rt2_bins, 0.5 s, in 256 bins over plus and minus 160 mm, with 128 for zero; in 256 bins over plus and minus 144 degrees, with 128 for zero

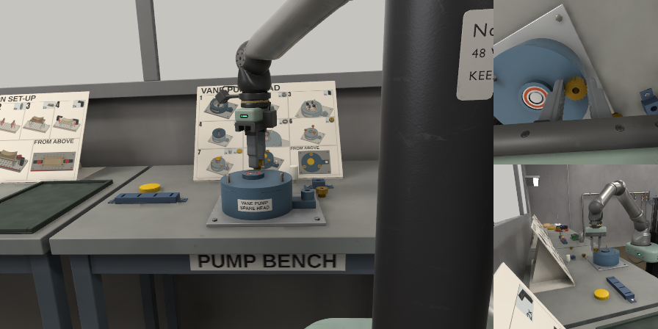R 558 271 98, 1 1 -100, 93 -37 0, 27. Camera -237 225 272, 97 9 -22, 8 -100 -4

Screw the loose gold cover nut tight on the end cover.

0 128 128 128 128 128 73 255
